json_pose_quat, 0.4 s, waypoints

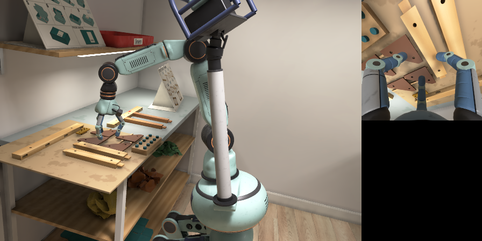R 407 167 90, 0 0 -100, 87 49 0, 69, tips 0 -43 146, 36 21 146, -37 21 146. Base. Camera -146 1157 534, 23 -92 -31, -95 -28 12
{"arm": {"position": [0.407, 0.167, 0.090], "rotation": [0.001, -0.506, -0.863, 0.000], "gripper": 0.069, "thumb": [0.000, -0.043, 0.146], "index": [0.036, 0.021, 0.146], "middle": [-0.037, 0.021, 0.146]}, "base": [0.000, 0.000, 0.000]}

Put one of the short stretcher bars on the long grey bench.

{"arm": {"position": [0.405, 0.243, 0.079], "thumb": [0.000, -0.042, 0.147], "index": [0.037, 0.021, 0.146]}}
